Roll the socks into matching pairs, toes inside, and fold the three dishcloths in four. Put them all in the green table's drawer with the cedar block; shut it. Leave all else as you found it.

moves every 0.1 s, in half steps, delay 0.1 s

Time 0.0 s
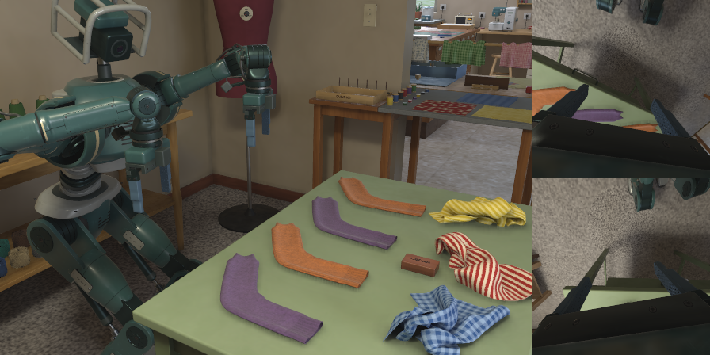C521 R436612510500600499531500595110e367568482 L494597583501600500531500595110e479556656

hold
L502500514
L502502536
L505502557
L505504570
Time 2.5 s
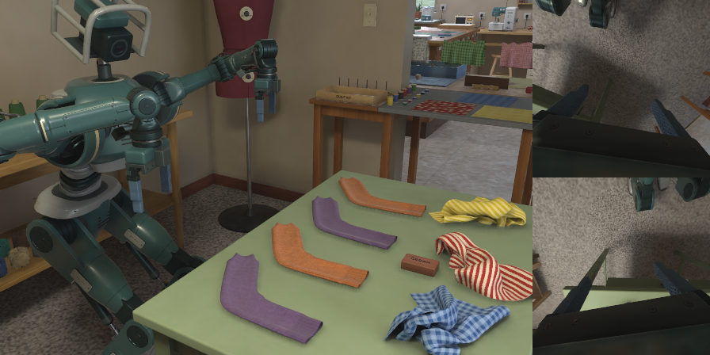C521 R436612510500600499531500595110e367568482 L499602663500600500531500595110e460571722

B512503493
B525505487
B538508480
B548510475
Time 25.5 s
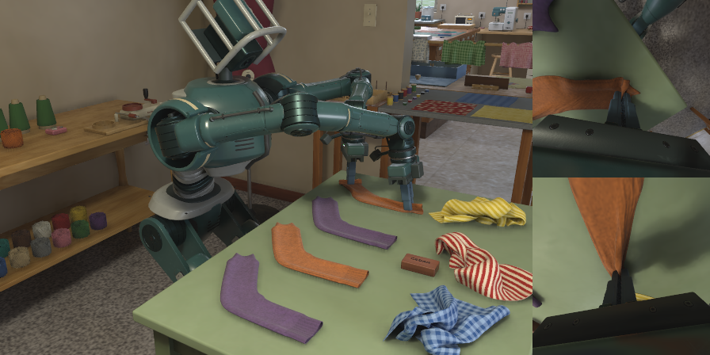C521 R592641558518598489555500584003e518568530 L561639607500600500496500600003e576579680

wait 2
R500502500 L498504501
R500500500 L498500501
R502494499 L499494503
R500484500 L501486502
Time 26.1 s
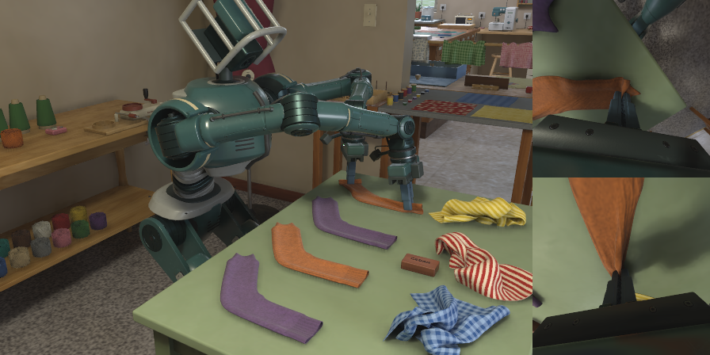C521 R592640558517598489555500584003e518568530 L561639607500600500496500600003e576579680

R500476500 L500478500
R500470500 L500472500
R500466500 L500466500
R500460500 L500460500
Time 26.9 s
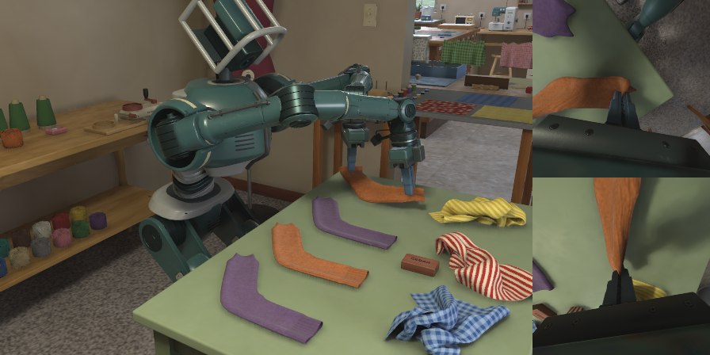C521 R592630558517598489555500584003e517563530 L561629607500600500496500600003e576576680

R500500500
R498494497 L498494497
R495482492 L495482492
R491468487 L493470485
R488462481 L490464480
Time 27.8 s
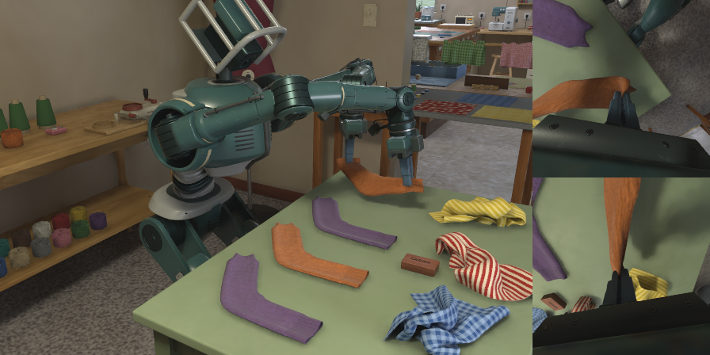C521 R589621552518598488555500584003e512557523 L558620601500600500496500600003e578569672

R474498460 L475500461
R470500453501502502500 L469500456500502500500
R464500444e466484451 L465500446
R461502439501502502500e462484448 L462500441
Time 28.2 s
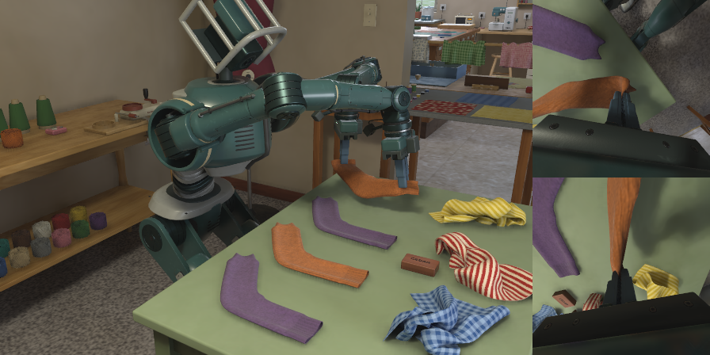C521 R583620543517598489555500583003e506554514 L552619593500600501497499600003e581566660

R455502434e454486444 L459500436
R452500429 L456500431498502501500
R451498424501502502500 L454500428
R449500421 L451500424e486482404
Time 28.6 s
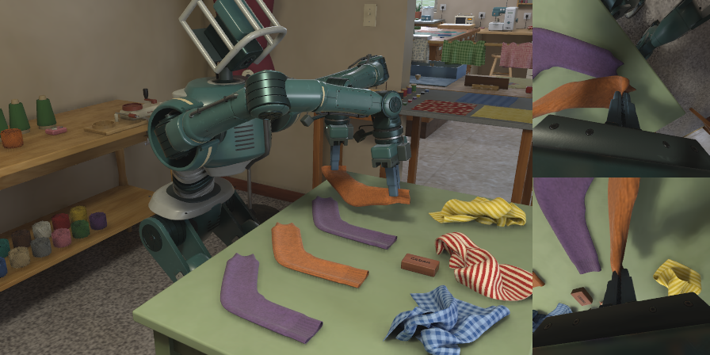C521 R573620529516598490556499583003e496552501 L543619579500600500498500600003e581563641

R446502420502502503500 L450502423
R446500420 L449500424500502500500
R447500418e436500453 L448500422
R447500418e435500458 L450500423
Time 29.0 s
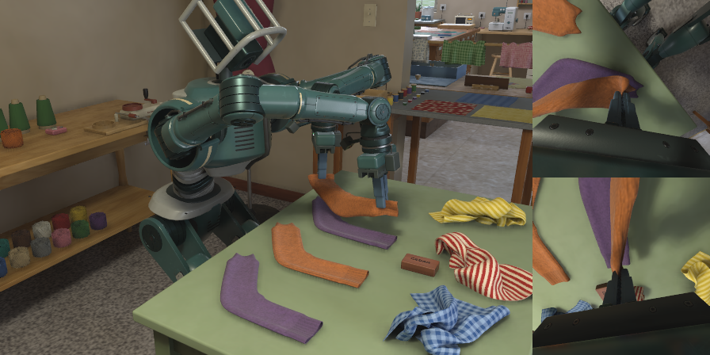C521 R562620512515598491557499582003e483553490 L532619562500600501499499600003e576560620

R446500420501502502500e437506462 L451500424
R449500424e441510467 L452500426497502499500
R450502425501502502500e444510472 L454500428
R455500429501502502500 L456500431
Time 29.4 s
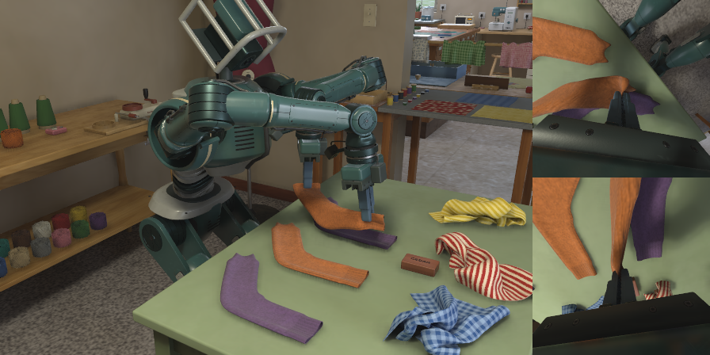C521 R551620495514599491558499582003e469554482 L522619546500600500499500600003e567560603

R458500434 L459500436
R461500439501500502500 L463500443500502500500
R464500444501502502500 L466500448
R470500453501502502500 L471500455
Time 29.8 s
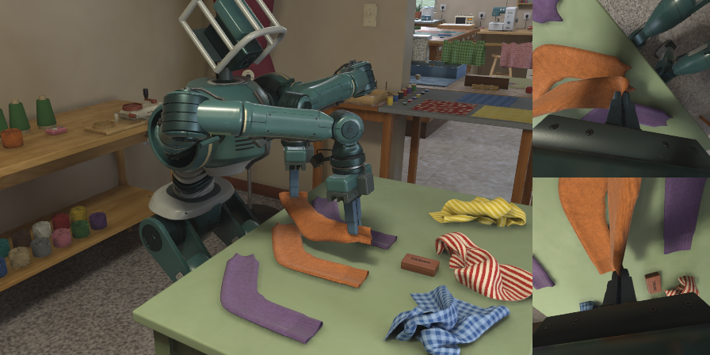C521 R542620482513599492558499581003e460557478 L514619533500600500500500600003e557561592

R478500466 L479500468
L491500487
R498500497
hold
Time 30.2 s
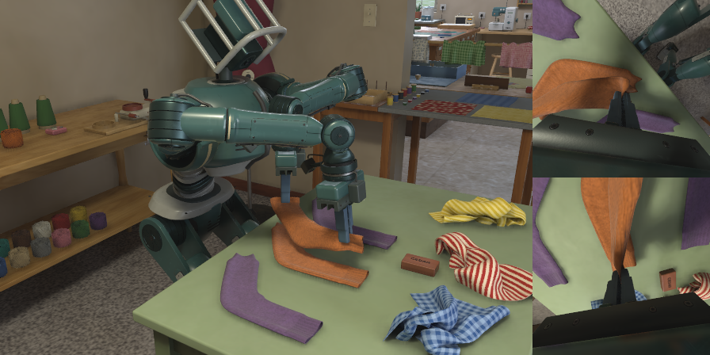C521 R539620476512599493559499581003e457558477 L510619528500600500501500600003e554562588

hold
hold
hold
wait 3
R491502497 L488502496
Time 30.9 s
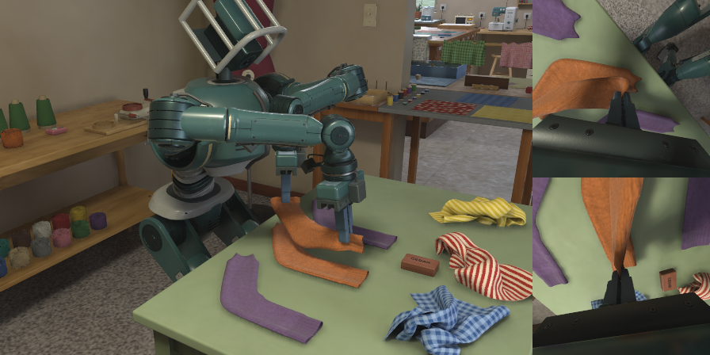C521 R539620476512599492559499581003e457558477 L510619528500600500500500600003e554562589

R479504490 L477504491
R469506484 L466506488
R469506484e469502496 L466506488
R474508488 L470508491
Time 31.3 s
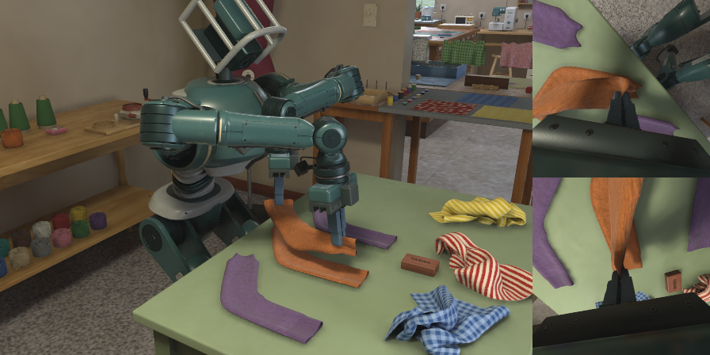C521 R533621473512599493559499581003e451560476 L504621526500600500500500600003e550562585

R483510492 L480510494
R496514498 L496514500
R510518505 L509518506
R521522510 L519522511
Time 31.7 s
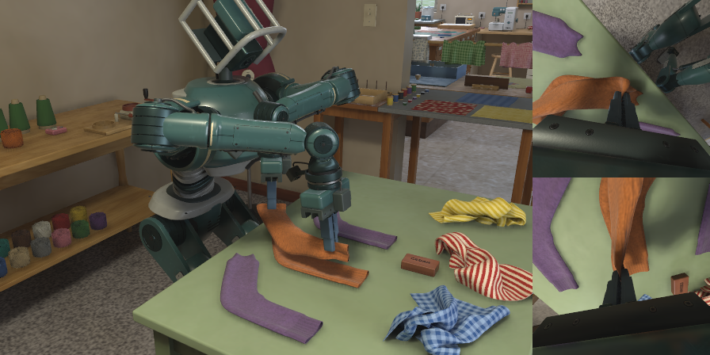C521 R532624473512599493559499581003e450560476 L503623525500600500500500600003e549564584

R525524513 L523524514
R522526512 L522526512
R518526510 L520526509
R516526506 L516528506
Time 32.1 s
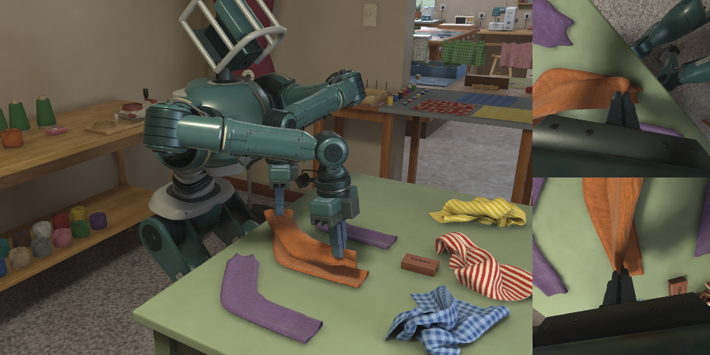C521 R536630475512599493559499581003e455562476 L507629528500600500501500600003e553566586

R513526506 L514526503
R512528507 L510528501
R508526505 L507526500
R507524503 L504524500
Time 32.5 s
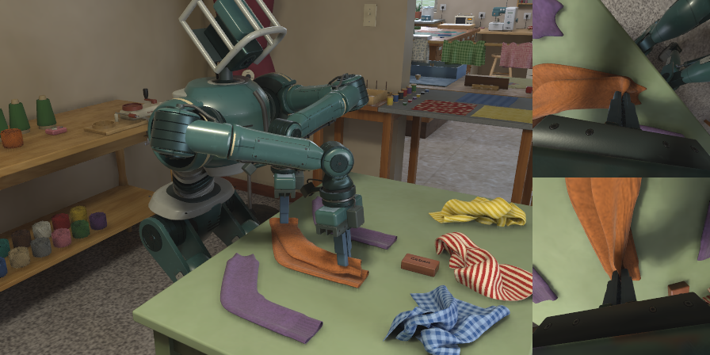C521 R539635477512599493559499581003e459563476 L510634528500600500500500600003e555569587

R504520502 L503520498
R503512501 L502512499
hold
R500500500 L500500500
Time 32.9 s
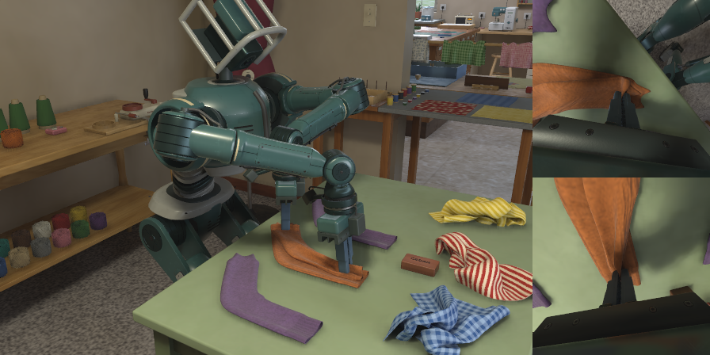C521 R539638477512599493559499581003e460565476 L510637528500600500500500600003e555570587

hold
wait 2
R498498497 L499498491
R495498496 L501496483
R495498496 L501496480
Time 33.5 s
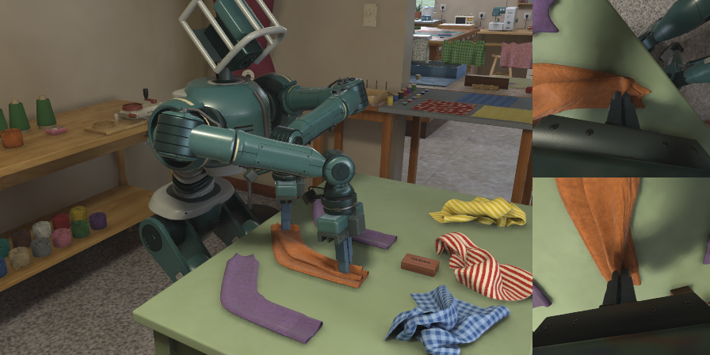C521 R539638477512599493559499581003e459565476 L510637526500600500500500600003e554571586

R496498498500500500522 L501498483500502500522
R496500498
R497502499500502500540 L500502496500500500540
R500502500500500500533 L499504498500498500536
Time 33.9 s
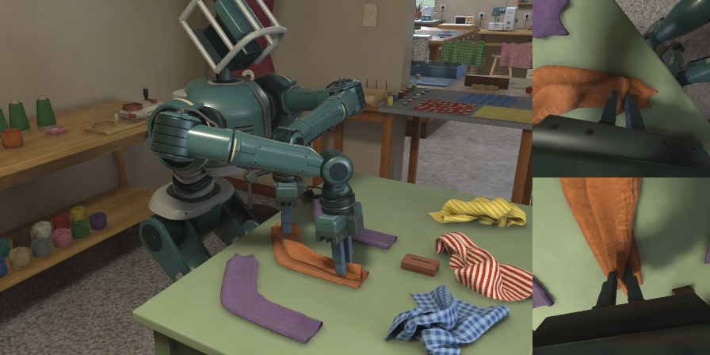C521 R538638476512599493559499581026e458565476 L510637524500600500501500600023e553571584

L500502500500500500532
R500488500500500500500 L499492503
R500476500e500484504 L502482506500500500518
R500466500 L500474507
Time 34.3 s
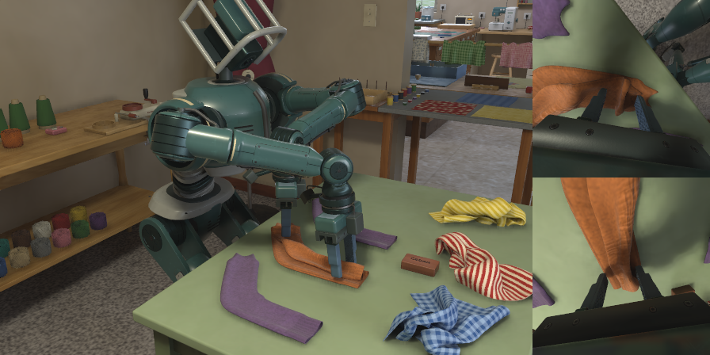C521 R538635476512599493559499581050e458563476 L510635524500600500501500600059e553570585

R500464500 L500474507
R498476501 L500484504
R500490500 L501494502
hold
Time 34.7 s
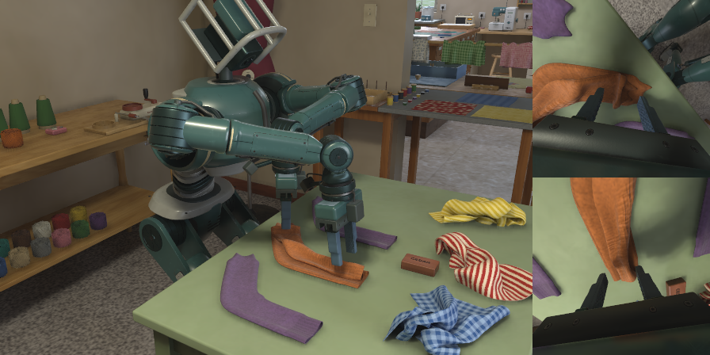C521 R538630476512599492559499581050e457561476 L510632525500600500501500600059e553568586

hold
R494490494 L501500516494500499497
R488480489 L502502532490500499494
R486470485 L500502538488498500500e531482533
R482466483 L501506531488498500500
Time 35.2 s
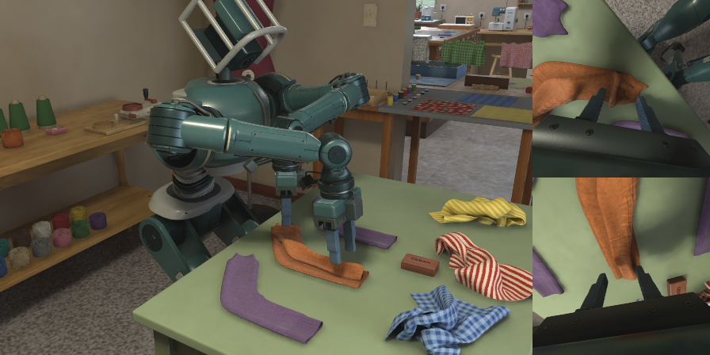C521 R537628475512599492559499581050e455561476 L510632529500600496501504600053e558566590

R480460480 L500512519
R480460480 L500518507
R481460481 L500526500
R481464481 L500530500
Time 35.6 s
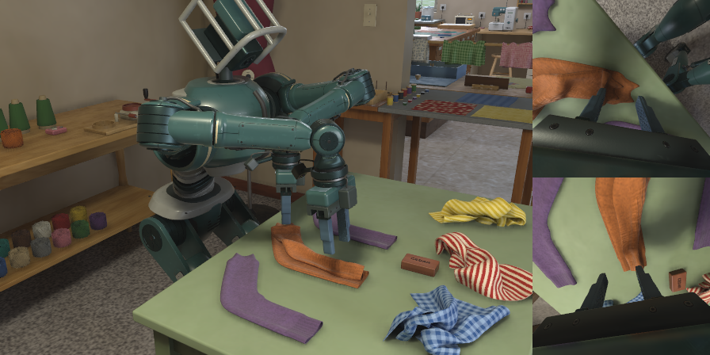C521 R533619471512599492559499581050e450559476 L510635533500600491500509600053e560567592

R484468482 L500526500
R486476485 L500520500
R493484493
hold
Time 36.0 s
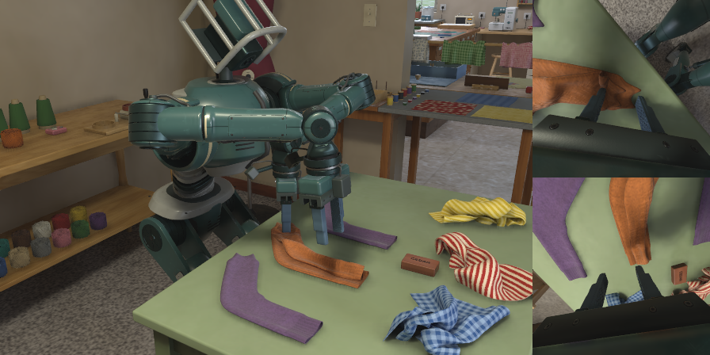C521 R529613467512599492559499581050e447559476 L511639532500600491500509600053e560569591

R500500500
L500504500500500500492
hold
hold
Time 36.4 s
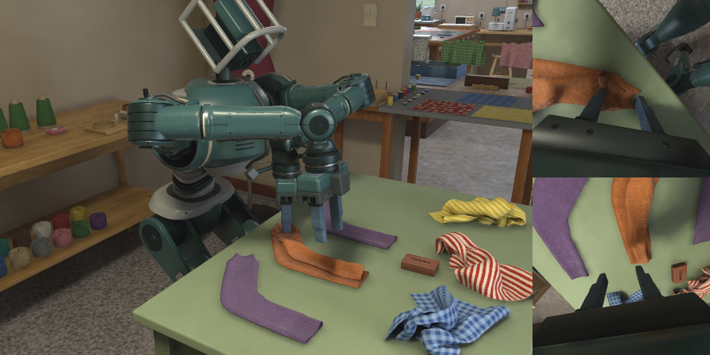C521 R529613467512599492559499581050e447559476 L511639533500600491500509600047e560569591

hold
L500504500501500502492
L499504498
L499506498500500500492
